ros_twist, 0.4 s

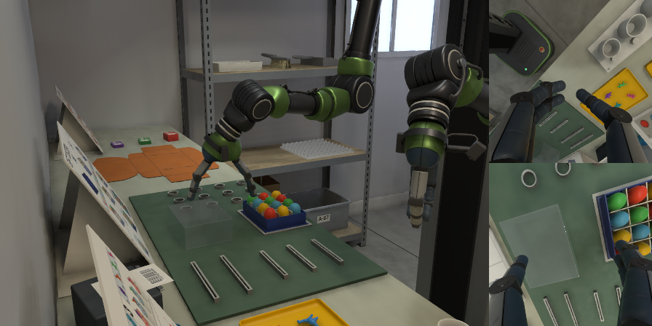R 559 -148 907, -2 -15 -99, -98 18 0, 126, tips 0 -75 145, 12 74 146, -12 74 146. L 379 290 981, 0 0 -100, 77 64 0, 16, tips 0 17 146, 12 -16 146, -12 -16 146. Base. Camera 905 803 1266, -38 -88 -27, -92 40 -2

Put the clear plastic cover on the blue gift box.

right_twist: {linear: {x: 0.084, y: -0.017, z: -0.040}, angular: {x: -0.07, y: 0.03, z: 0.28}}
right_gripper: {position: 0.126}
right_thumb: {thumb_x: 0.000, thumb_y: 0.000, thumb_z: 0.000}
right_index: {index_x: 0.000, index_y: 0.000, index_z: 0.000}
right_middle: {middle_x: 0.000, middle_y: 0.000, middle_z: 0.000}
left_twist: {linear: {x: 0.000, y: 0.000, z: 0.000}, angular: {x: 0.00, y: 0.00, z: 0.00}}
left_gripper: {position: 0.015}
left_thumb: {thumb_x: 0.000, thumb_y: 0.000, thumb_z: 0.000}
left_index: {index_x: 0.000, index_y: 0.000, index_z: 0.000}
left_middle: {middle_x: 0.000, middle_y: 0.000, middle_z: 0.000}
cmd_vel: {linear: {x: 0.000, y: 0.000}, angular: {z: 0.000}}
